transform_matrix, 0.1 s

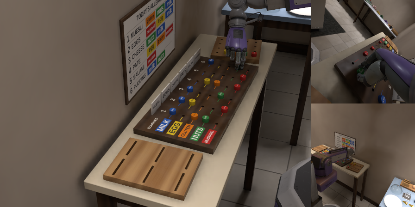R 514 149 35, 1 0 -100, -27 96 0, 13, tips 15 31 122, 24 59 122, 6 59 123, -8 29 64, -17 31 56. Base. Camera 278 1533 742, 32 -78 -54, -93 -37 -2
matrix: -0.963 -0.269 0.009 0.514 -0.269 0.963 -0.002 0.149 -0.008 -0.004 -1.000 0.035; gripper: 0.013; thumb: 0.015 0.031 0.122; index: 0.024 0.059 0.122; middle: 0.006 0.059 0.123; ring: -0.008 0.029 0.064; little: -0.017 0.031 0.056
base: 0.000 0.000 0.000

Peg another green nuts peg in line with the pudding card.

matrix: -0.963 -0.269 0.009 0.514 -0.269 0.963 -0.003 0.149 -0.008 -0.006 -1.000 0.036; gripper: 0.000; thumb: 0.015 0.041 0.120; index: 0.023 0.056 0.122; middle: 0.006 0.054 0.121; ring: -0.009 0.029 0.062; little: -0.017 0.031 0.057
